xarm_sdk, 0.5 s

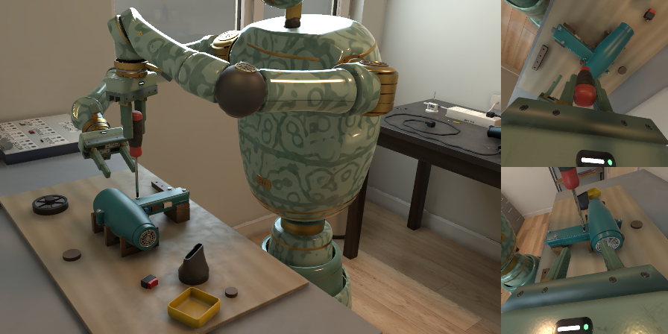R 472 -158 120, 0 91 -42, 100 1 1, 56. L 473 -67 242, 1 0 -100, 91 41 1, 29. Base. Camera 926 902 586, -58 -72 -37, -79 61 4
right.set_servo_cartesian([472.3, -157.8, 119.7, 178.4, -64.9, 91.9])
right.set_gripper_position(429)
left.set_servo_cartesian([473.0, -66.8, 241.9, 179.5, 0.3, 114.3])
left.set_gripper_position(223)
base.move(0.0, 0.0, 0.0)

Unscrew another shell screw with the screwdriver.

right.set_servo_cartesian([472.7, -158.1, 119.5, 178.4, -64.9, 91.8])
left.set_servo_cartesian([473.7, -66.2, 239.5, 179.8, 0.0, 183.3])
left.set_gripper_position(9)
